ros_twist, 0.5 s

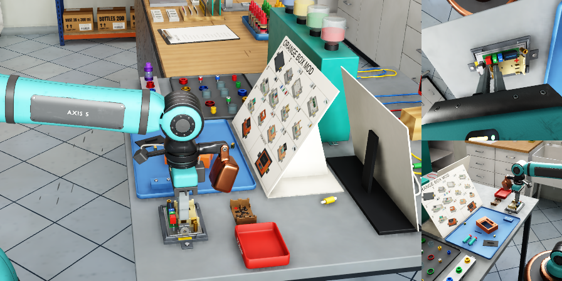R 434 -10 51, 0 0 -100, -5 100 0, 9. Camera 354 -1066 756, 11 89 -45, 99 -12 1

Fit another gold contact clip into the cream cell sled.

twist: {linear: {x: -0.021, y: 0.169, z: 0.029}, angular: {x: -0.01, y: 0.00, z: -0.68}}
gripper: {position: 0.015}
